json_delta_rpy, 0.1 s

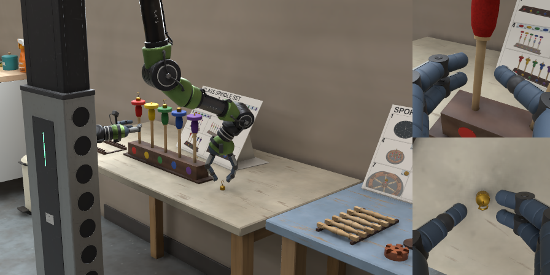R 356 -282 48, 1 -2 -100, 64 -77 2, 30, tips 0 -24 145, 12 23 146, -12 23 147. L 383 230 145, 97 24 -1, 24 -97 0, 27, tips 0 23 146, 12 -22 146, -12 -22 147. Base. Camera -1139 -1610 740, 70 66 -26, 68 -73 0

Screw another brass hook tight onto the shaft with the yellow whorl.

{"right": {"position": {"x": -0.1, "y": -0.1, "z": -5.8}, "grip": 0.11, "thumb": {"thumb_x": 0.0, "thumb_y": 6.0, "thumb_z": 0.0}, "index": {"index_x": 0.0, "index_y": -8.0, "index_z": 0.0}, "middle": {"middle_x": 0.0, "middle_y": -7.0, "middle_z": 0.0}}, "left": {"grip": 0.21}}
